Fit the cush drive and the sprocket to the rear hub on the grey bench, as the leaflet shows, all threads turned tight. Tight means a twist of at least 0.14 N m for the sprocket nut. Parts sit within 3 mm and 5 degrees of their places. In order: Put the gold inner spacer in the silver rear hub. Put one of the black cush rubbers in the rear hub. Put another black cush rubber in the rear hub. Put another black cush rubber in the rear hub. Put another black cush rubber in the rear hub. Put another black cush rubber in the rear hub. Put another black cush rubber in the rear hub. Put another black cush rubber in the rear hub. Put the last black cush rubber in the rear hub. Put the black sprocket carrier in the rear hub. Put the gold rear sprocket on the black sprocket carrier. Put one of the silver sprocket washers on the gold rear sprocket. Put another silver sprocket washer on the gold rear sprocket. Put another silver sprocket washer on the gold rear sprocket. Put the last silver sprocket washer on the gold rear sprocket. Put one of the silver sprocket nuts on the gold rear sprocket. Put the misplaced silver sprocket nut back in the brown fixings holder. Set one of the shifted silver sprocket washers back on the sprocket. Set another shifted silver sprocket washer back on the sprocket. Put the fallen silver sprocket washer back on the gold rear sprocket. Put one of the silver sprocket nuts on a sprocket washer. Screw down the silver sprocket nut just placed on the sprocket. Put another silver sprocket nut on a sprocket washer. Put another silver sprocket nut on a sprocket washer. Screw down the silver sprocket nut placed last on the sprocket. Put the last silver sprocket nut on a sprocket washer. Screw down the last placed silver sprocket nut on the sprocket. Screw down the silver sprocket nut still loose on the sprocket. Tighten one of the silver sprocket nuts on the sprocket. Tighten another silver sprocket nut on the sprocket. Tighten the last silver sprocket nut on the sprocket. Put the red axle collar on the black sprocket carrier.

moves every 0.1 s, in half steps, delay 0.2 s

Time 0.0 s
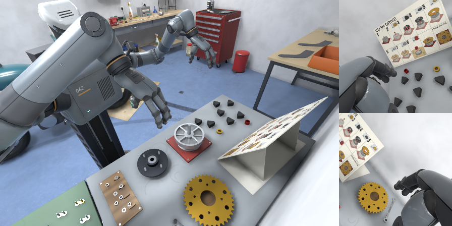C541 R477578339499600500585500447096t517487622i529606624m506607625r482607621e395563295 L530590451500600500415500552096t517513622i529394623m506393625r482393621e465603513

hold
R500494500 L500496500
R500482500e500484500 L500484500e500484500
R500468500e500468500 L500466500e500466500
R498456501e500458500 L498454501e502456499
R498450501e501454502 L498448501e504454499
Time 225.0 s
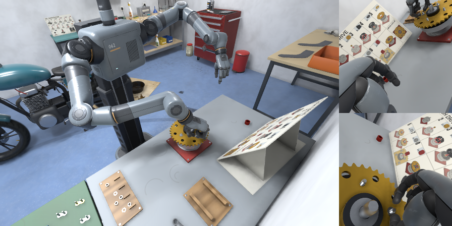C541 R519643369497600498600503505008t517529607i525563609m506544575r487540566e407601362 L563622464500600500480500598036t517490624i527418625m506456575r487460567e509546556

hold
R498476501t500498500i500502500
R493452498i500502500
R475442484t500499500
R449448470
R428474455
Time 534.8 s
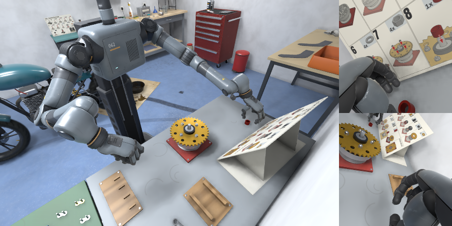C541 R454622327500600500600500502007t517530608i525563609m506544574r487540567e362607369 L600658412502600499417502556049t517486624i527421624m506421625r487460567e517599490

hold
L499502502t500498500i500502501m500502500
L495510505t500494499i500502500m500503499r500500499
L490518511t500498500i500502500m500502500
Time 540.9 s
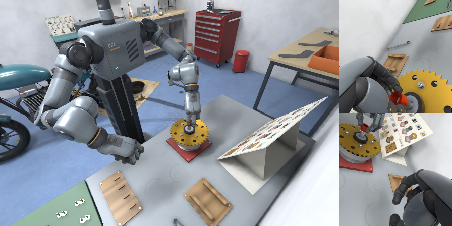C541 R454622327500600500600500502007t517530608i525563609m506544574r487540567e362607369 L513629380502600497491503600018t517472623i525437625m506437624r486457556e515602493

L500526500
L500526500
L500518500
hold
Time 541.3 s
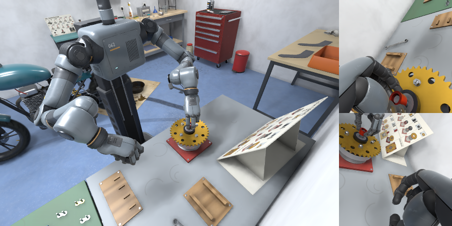C541 R454622327500600500600500502007t517530608i525563609m506544574r487540567e362607369 L513634380501600497491503600018t517472623i525437625m506437624r486457556e514604493

hold
hold
Lt500492498i500504499m500504498
Lt499500500i500501500m500501500
Lt500501500i500499500m500499500
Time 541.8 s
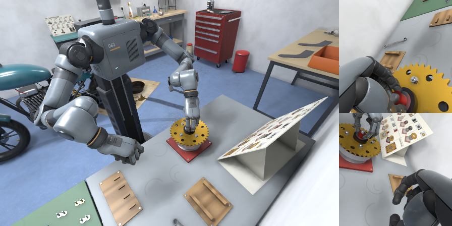C541 R454622327500600500600500502007t517530608i525563609m506544574r487540567e362607369 L513636380501600497491503600018t517472623i525437625m506437624r486457556e514605494

Lt500501500i500498500m500498500
Lt501501500i500497500m500497500
Lt501502500i500497500m500497500
Lt500504500i500495500m500495500r500501504
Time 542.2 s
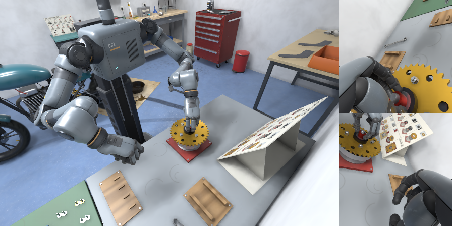C541 R454622327500600500600500502007t517530608i525563609m506544574r487540567e362607369 L513636380502600497491503600023t517474623i525435625m506435624r486457556e514605494

Lt500503500r500503506
Lr500503507
Lr500501506
Lr500500504
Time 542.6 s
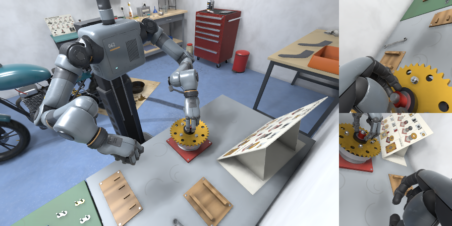C541 R454622327500600500600500502007t517530608i525563609m506544574r487540567e362607369 L513636380502600497491503600031t517477623i526430625m506430624r487460562e514605494

Lr500500503
hold
hold
L501476502
L503452505
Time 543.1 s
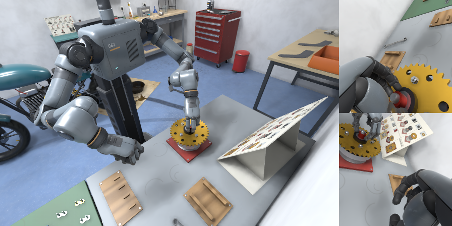C541 R454622327500600500600500502007t517530608i525563609m506544574r487540567e362607369 L513636380502600497491503600031t517477623i526429625m506430624r487460566e514605494

L514438523
L529438546
L543458569501498502500
L554484585502496501500
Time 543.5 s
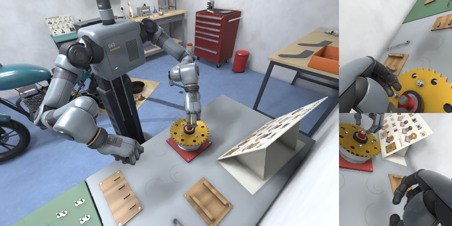C541 R454622327500600500600500502007t517530608i525563609m506544574r487540567e362607369 L514628382502600497491503600031t517477623i526429625m506430624r487460566e516602495

L557498590e510484586
L557500588502498499500
L557500588502496501500
L555500589
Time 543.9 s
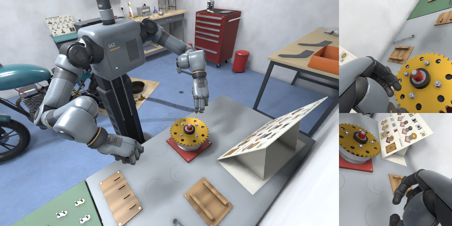C541 R454622327500600500600500502007t517530608i525563609m506544574r487540567e362607369 L525622399501600498489502599031t517477623i526429625m506430624r487460566e519599511

L557500590501496502500
L557500590
L557502590502496501500
L557502590
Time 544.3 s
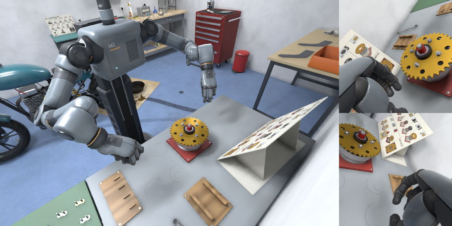C541 R454622327500600500600500502007t517530608i525563609m506544574r487540567e362607369 L537622419501600498487502599031t517477623i526429625m506430624r487460566e517595530

L557500590502496499500
L555500589502496499500
L557500590502496501500
L557500588
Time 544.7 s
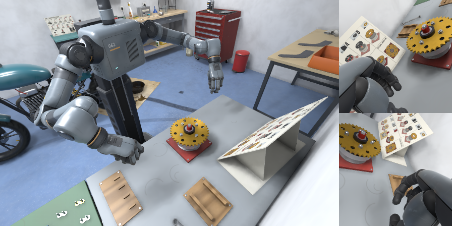C541 R454622327500600500600500502007t517530608i525563609m506544574r487540567e362607369 L550622441501600499484501599031t517477623i526429625m506430624r487460566e511586548

L553500581502498501500
L544502571502496499500
L525502541
L507500513
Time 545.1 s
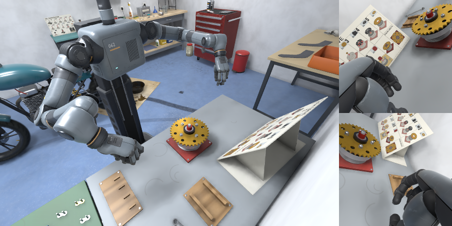C541 R454622327500600500600500502007t517530608i525563609m506544574r487540567e362607369 L561622458500600500483500598031t517477623i526429625m506430624r487460566e508582555

hold
hold
hold
hold
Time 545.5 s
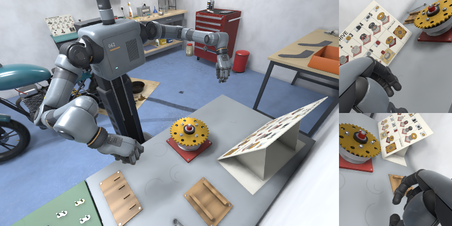C541 R454622327500600500600500502007t517530608i525563609m506544574r487540567e362607369 L564622463500600500481500598031t517477623i526429625m506430624r487460566e506581557

hold
hold
hold
hold
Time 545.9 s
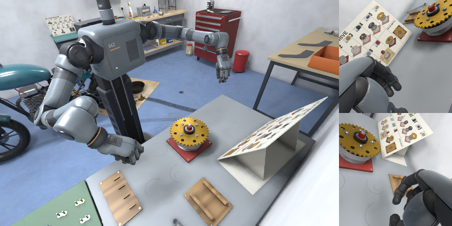C541 R454622327500600500600500502007t517530608i525563609m506544574r487540567e362607369 L564622463500600500481500598031t517477623i526429625m506430624r487460566e506581557

hold
hold
hold
hold
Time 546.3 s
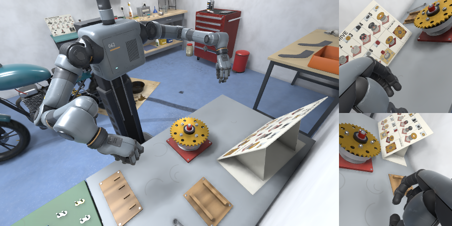C541 R454622327500600500600500502007t517530608i525563609m506544574r487540567e362607369 L564622463500600500481500598031t517477623i526429625m506430624r487460566e506581557

done
